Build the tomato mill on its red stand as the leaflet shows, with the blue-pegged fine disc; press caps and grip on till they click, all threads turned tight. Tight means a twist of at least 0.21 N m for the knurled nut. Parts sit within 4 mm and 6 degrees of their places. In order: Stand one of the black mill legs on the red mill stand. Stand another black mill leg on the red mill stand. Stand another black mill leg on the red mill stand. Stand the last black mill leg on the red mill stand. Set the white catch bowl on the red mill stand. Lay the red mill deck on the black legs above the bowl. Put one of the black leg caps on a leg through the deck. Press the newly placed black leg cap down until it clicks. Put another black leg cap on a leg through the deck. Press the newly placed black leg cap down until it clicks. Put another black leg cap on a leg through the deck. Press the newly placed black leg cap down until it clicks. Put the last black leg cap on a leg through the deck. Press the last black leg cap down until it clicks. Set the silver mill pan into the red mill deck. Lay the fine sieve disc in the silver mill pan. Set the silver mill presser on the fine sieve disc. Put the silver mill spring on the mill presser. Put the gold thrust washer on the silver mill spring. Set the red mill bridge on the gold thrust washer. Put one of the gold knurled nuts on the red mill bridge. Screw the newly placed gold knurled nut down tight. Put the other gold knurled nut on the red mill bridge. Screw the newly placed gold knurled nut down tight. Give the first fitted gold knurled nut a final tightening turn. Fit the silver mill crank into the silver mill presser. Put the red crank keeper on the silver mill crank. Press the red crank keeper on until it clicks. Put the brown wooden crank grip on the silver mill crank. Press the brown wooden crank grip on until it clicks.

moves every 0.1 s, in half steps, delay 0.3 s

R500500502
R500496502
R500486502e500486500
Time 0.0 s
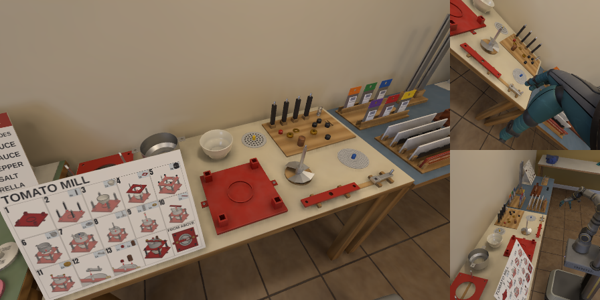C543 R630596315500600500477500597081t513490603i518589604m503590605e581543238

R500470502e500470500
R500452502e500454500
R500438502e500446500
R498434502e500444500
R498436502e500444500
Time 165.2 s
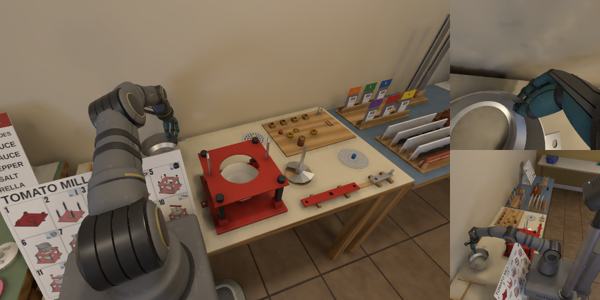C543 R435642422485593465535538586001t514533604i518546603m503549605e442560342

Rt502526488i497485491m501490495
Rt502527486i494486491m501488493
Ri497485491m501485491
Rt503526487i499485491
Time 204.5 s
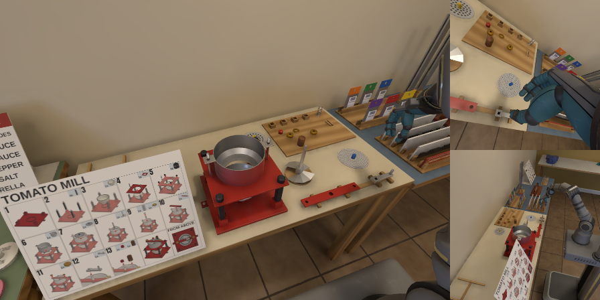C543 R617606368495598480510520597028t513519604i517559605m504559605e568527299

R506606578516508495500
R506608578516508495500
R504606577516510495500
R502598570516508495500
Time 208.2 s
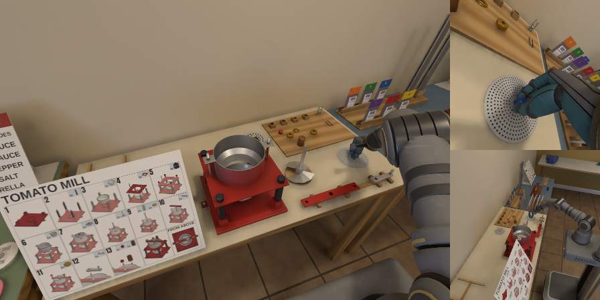C543 R620654396500600500521500598007t514531605i518552606m503549606e579564317

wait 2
R500484500
R498466499
R491438497
R477418492
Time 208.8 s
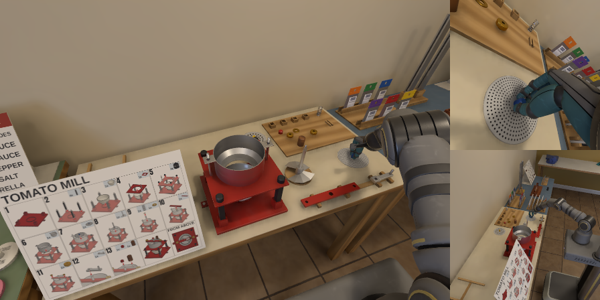C543 R620653396500600500521500598006t513530605i518551607m503547605e579564317

R453402484500498500500
R427396473500496500500
R408394467500494500500e429394459
R398394464499492502500
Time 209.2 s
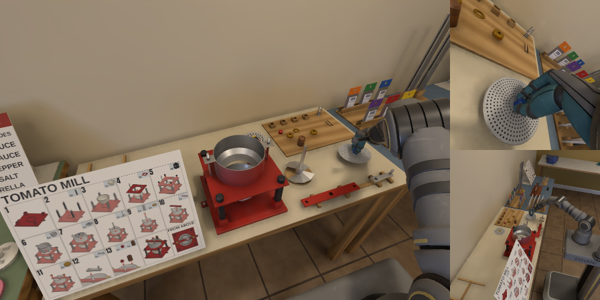C543 R617643396500600500521500598006t512530605i518551607m503547605e576554315

R394394463497492501500
R395394461497492501500
R395396461
R395396461498494499500
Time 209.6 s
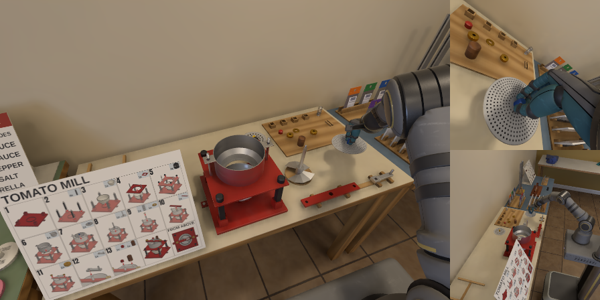C543 R602626391500600501517499598006t512530605i518550607m503547605e565538308

R393398462500494500500
R391402461500492500500
R387408460499492502500
R381414458497492501500
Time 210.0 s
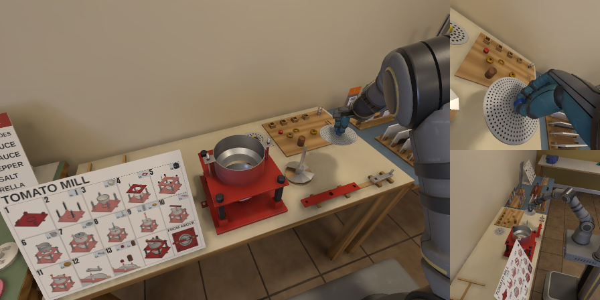C543 R585610385500600500514499599006t512530605i518550607m503547605e554526297

R379418457497492501500e451470418
R377420457498492499500
R377422457498492499500
R375424456500492500500
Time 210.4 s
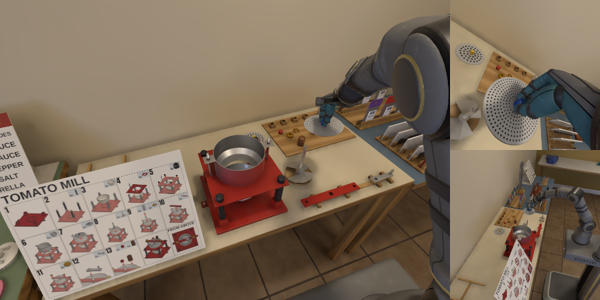C543 R567596379500600500510500600006t512530605i518550607m503547605e546519284

R372438455500492500500
R365454455500492500500
R362476454498490499500
R360494451498490499500e455512453
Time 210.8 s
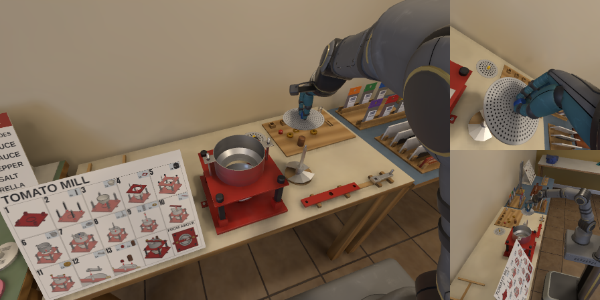C543 R547584373500600501505500600006t512530605i518550607m503547605e541515271

R364520452500490500500e448518459
R372546455500492500500
R393578462499492502500
R413604469
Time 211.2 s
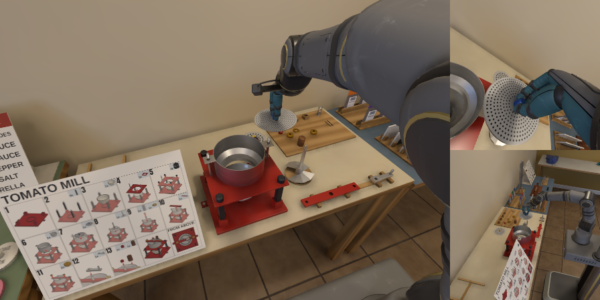C543 R525582366500600500500500600006t512530605i518550607m503547605e534517264

R438616477499496502500
R456616485
R473598491500498500500
R485574495
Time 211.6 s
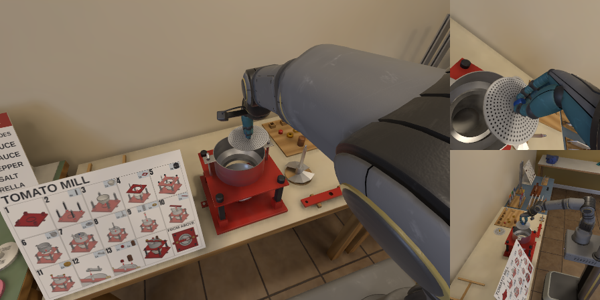C543 R509596361500600500497500600006t512530605i518550607m503547605e526521263

R493544496
hold
hold
hold
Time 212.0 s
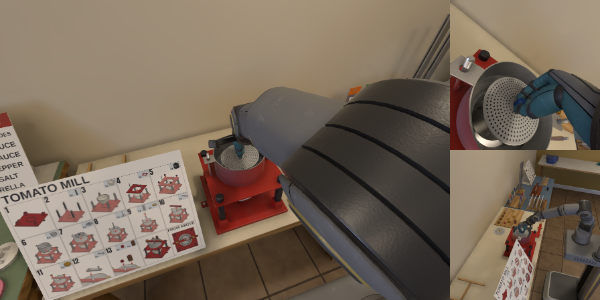C543 R505610359500600500496500600006t512530605i518550607m503547605e522525266

hold
hold
hold
hold
R503498503
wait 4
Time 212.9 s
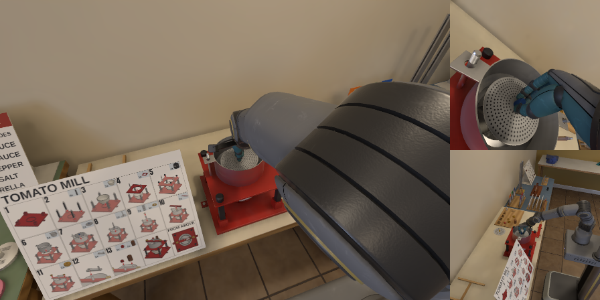C543 R505611359500600500496500600006t512530605i518550607m503547605e522525266

R503504499501500504500
R503508497502500507500
R502512494503500509500
R502514494503500511500
R501518496
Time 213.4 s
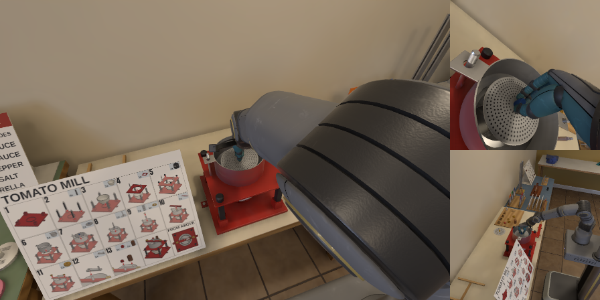C543 R506611359499600500496500600006t512530605i518550607m503547605e522525267

R503522499
R502528501
R502536501
R502536501
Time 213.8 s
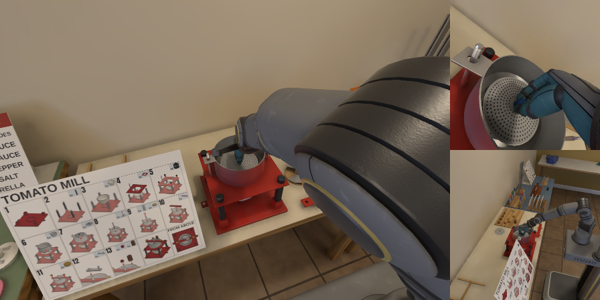C543 R505614358494600502496498600006t512530605i518550607m503547605e525523268

R502534501
R501528503
R501522503
R501516503
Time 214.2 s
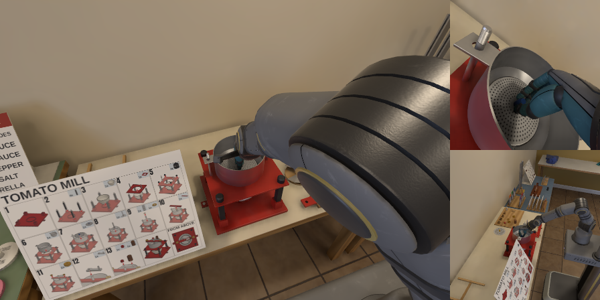C543 R505620358494600502496498600006t512530605i518550607m503547605e525525272

R502510501
hold
hold
hold
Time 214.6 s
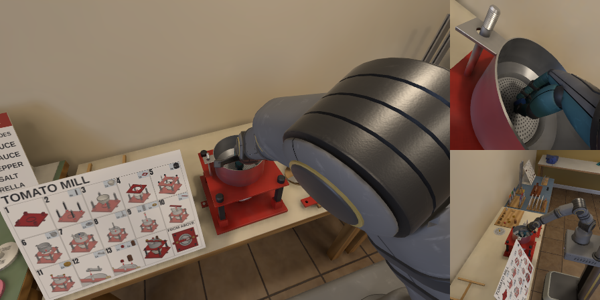C543 R505623359494600502496498600006t512530605i518550607m503547605e524526274

hold
Rt500501499i500498499m500501500
Rt499500500i500499500m500499500
Rt500499500i500501500m500501500
Rt500499500i500502500m500501500
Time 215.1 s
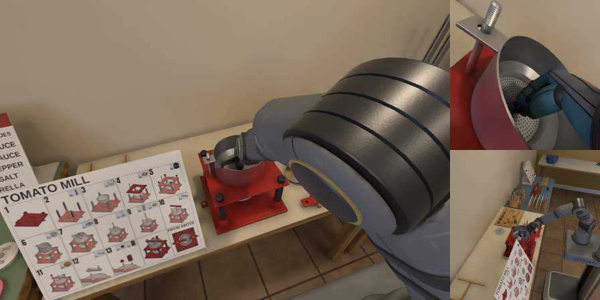C543 R505623358494600502496498600007t512529605i518550607m503547605e524526274

Rt500498500i500503500m500503500
Rt500498500i500503500m500503500
Rt501493499i500507499m500508500
Rt501492499i500508499m500510500
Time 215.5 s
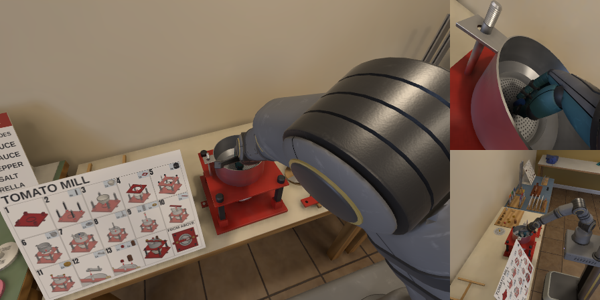C543 R505623358494600502496498600011t511527605i518552607m503549605e524526274

R501496503i500506499
R504478501i500502500m501504500
R508456503
R515424505500498500500
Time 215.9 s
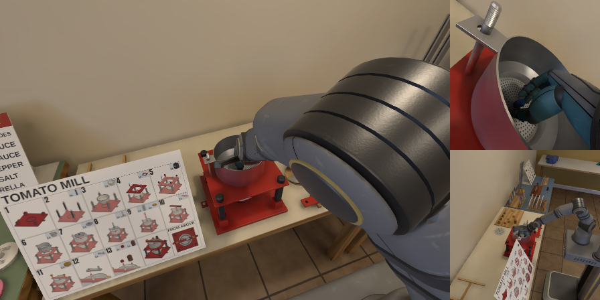C543 R505623359494600502496498600026t512520604i518560606m503558605e524526274

R526398511
R543380517501496498500
R558378522499494497500e550462470
R579392529499492497500
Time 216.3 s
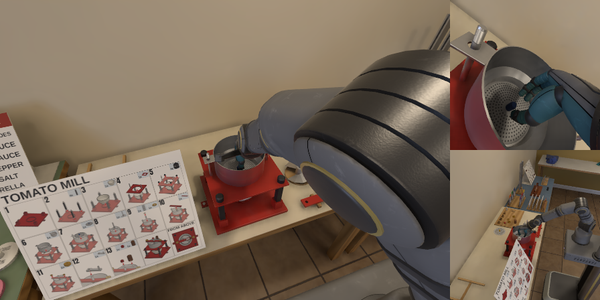C543 R507614359494600502495498600028t512519604i518560606m504559605e527522270

R595414536499490497500
R613454542499490496500
R621490547499488496500
R623528548499488496500
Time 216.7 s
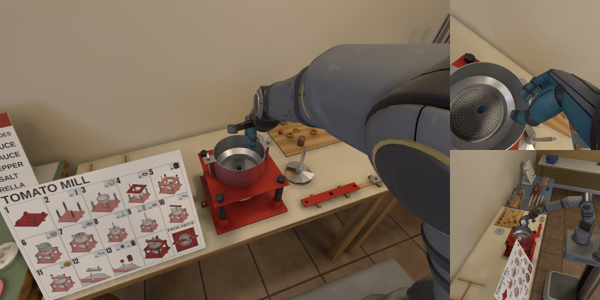C543 R518596363495600501491498600028t512519604i518560606m504559605e536516266

R619554546499488496500
R616570545501488496500
R613580542501490496500
R605578539501490498500e537528578
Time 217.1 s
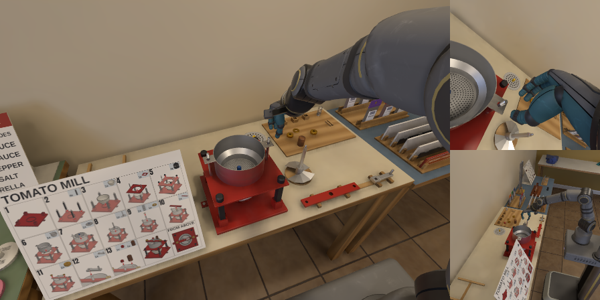C543 R537597369497600500485499599028t512519604i518560606m504559605e545515274

R596572534501492498500
R577558528501492498500
R558542522501494498500
R535526514
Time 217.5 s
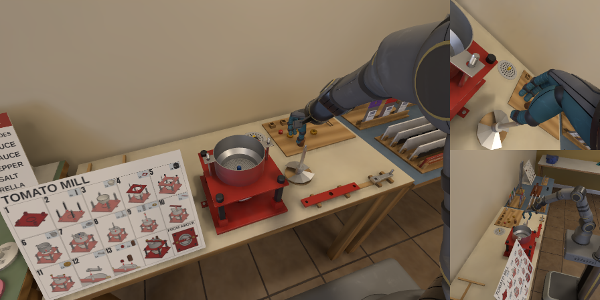C543 R553610375499600500479500598028t512519604i518560606m504559605e551519286

hold
R508504503
hold
hold
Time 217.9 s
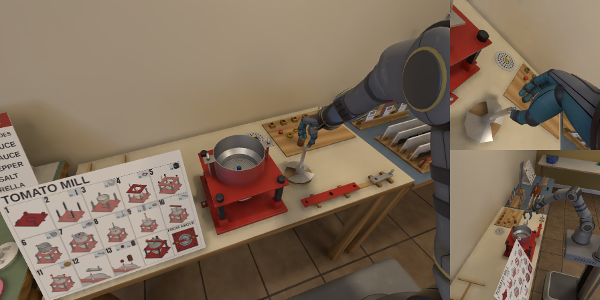C543 R561615378500600500476500597028t512519604i518560606m504559605e555522292

hold
R502518501
R503536499499502497500
R503552499
R500554500
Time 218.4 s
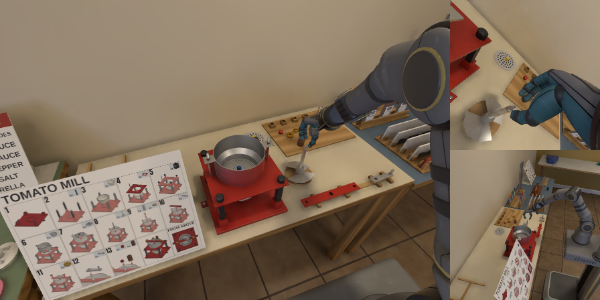C543 R561615378500600500476500597028t512519604i518560606m504559605e555522292

R500548500500500500500
R500540500
R500530500
R500518500
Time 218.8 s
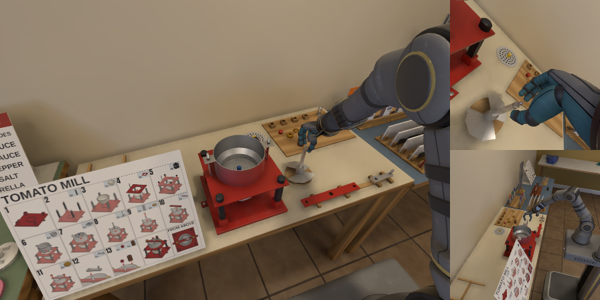C543 R561623378501600500477500597028t512519604i518560606m504559605e556525296

R500510500
hold
hold
hold
